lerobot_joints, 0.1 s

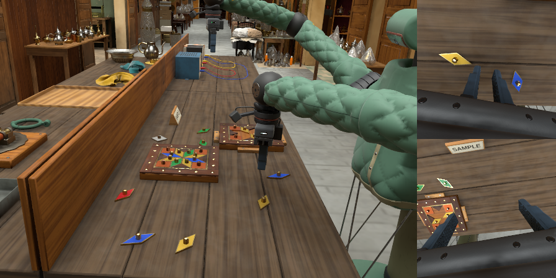R joints 145 61 -124 99 -64 102 -147, 686 -470 1131, 0 0 -100, 0 -100 0, 110. L joints 117 57 -107 128 -75 85 -128, 590 221 903, 0 -1 -100, -29 -96 1, 22. Torso joints 451. Base. Camera 812 1147 1318, -7 -93 -35, -100 7 3
{"right_j1.pos": 145.4, "right_j2.pos": 61.3, "right_j3.pos": -124.5, "right_j4.pos": 98.9, "right_j5.pos": -63.8, "right_j6.pos": 101.8, "right_j7.pos": -147.4, "right_grip.pos": 100, "left_j1.pos": 117.2, "left_j2.pos": 56.7, "left_j3.pos": -106.7, "left_j4.pos": 128.0, "left_j5.pos": -75.0, "left_j6.pos": 85.4, "left_j7.pos": -128.2, "left_grip.pos": 20, "t1.pos": 450.7, "forward.pos": 0.0, "left.pos": 0.0, "turn_left.pos": 0.0}

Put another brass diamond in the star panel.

{"right_j1.pos": 145.4, "right_j2.pos": 61.3, "right_j3.pos": -124.5, "right_j4.pos": 98.9, "right_j5.pos": -63.8, "right_j6.pos": 101.8, "right_j7.pos": -147.4, "right_grip.pos": 100, "left_j1.pos": 117.0, "left_j2.pos": 61.8, "left_j3.pos": -107.7, "left_j4.pos": 127.6, "left_j5.pos": -76.8, "left_j6.pos": 87.6, "left_j7.pos": -137.3, "left_grip.pos": 20, "t1.pos": 450.7, "forward.pos": 0.0, "left.pos": -0.1, "turn_left.pos": 0.0}
